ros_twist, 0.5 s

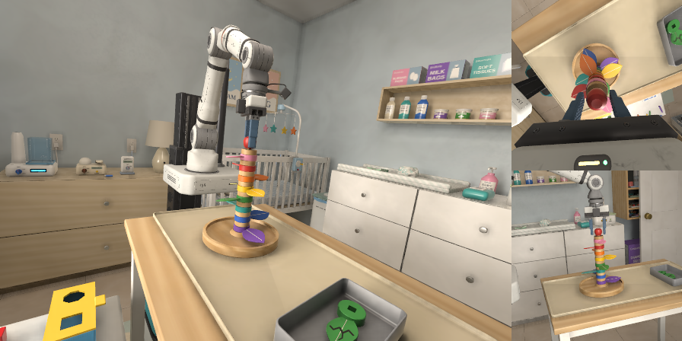R 560 -83 292, 1 0 -100, 92 -39 1, 47. Base. Camera 1093 -462 320, -78 60 -16, 59 80 10

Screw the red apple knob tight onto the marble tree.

twist: {linear: {x: -0.035, y: 0.006, z: 0.107}, angular: {x: 0.01, y: 0.00, z: 0.00}}
gripper: {position: 0.110}
cmd_vel: {linear: {x: 0.000, y: 0.000}, angular: {z: 0.000}}
